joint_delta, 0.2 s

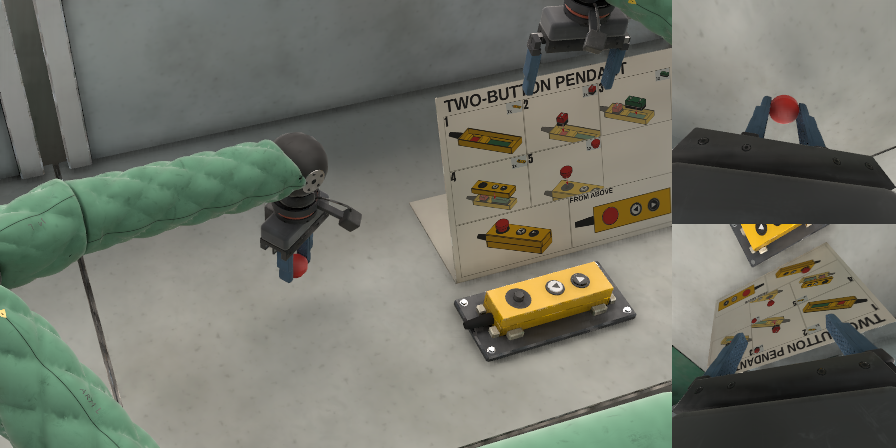R joints 111 43 -89 88 -75 106 -132, 822 -253 315, 0 0 -100, 0 100 0, 110. L joints 117 41 -118 110 106 -75 109, 734 160 74, 1 0 -100, -73 68 0, 35. Torso joints 479. Camera -265 303 1222, 68 -14 -72, -16 -99 3

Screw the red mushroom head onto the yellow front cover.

R499500500501499499500500 L501458514506512507544465 T502
